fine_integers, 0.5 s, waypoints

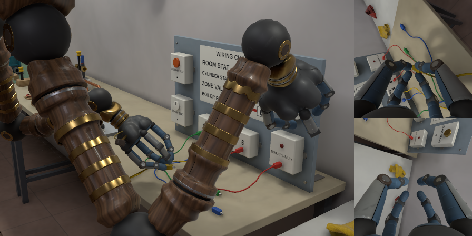R 564 -524 346, 72 24 -66, 66 -53 53, 38, tips 0 -29 179, 29 0 179, 0 28 179, -29 0 179. L 495 -68 97, 51 -56 -65, -83 -13 -53, 17, tips 0 20 179, 18 0 177, 0 -16 177, -22 -1 179. Base. Camera -176 -1100 632, 54 78 -30, 82 -57 -1
56389,-52439,34615,23027,14062,11959,3809,0,-2920,17865,2872,10,17856,-4,2849,17855,-2856,-30,17873,49463,-6844,9721,19526,-20571,12984,1650,0,1987,17909,1757,9,17666,23,-1624,17687,-2235,-104,17920,0,0,0

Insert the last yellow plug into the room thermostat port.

56353,-52512,34604,23035,14055,11952,3786,0,-2925,17863,2905,39,17848,21,2817,17893,-2855,-36,17873,55874,11493,10930,24785,-17007,13571,1343,0,1680,17767,1707,9,17661,23,-1613,17689,-1808,225,17715,-4,-11,1
